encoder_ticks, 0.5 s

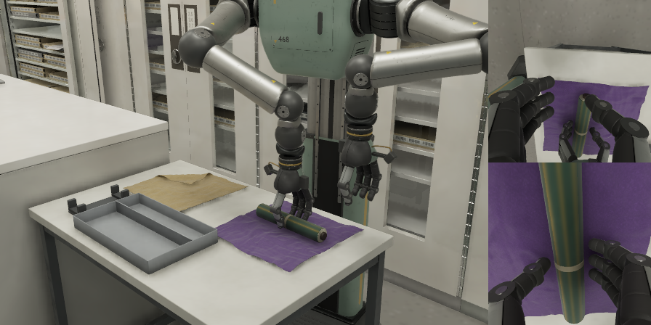R joints 79 -10 -118 91 -63 -11 21, 344 101 33, 0 0 -100, -98 18 0, 50, tips 0 -35 145, 23 33 147, 0 33 147, -23 33 147. L joints 71 65 -91 136 -82 -20 -30, 326 278 135, 0 0 -100, 99 -17 0, 40, tips 0 30 145, 23 -28 147, 0 -28 147, -23 -28 147. Torso joints 832. Base. Camera 1450 782 662, -75 -56 -34, -59 80 -2
2952,1933,702,3086,1326,1922,2293,50,0,-35,145,23,33,147,0,33,147,-23,33,147,2851,2793,1008,3598,1112,1823,1704,40,0,30,145,23,-28,147,0,-28,147,-23,-28,147,832,0,0,2048

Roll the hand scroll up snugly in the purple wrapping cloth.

2994,1963,745,3226,1273,1911,2393,54,0,-37,145,23,35,147,0,35,147,-23,35,147,2932,2689,795,3613,1210,1738,1806,40,0,30,145,23,-28,147,0,-28,147,-23,-28,147,831,0,0,2048
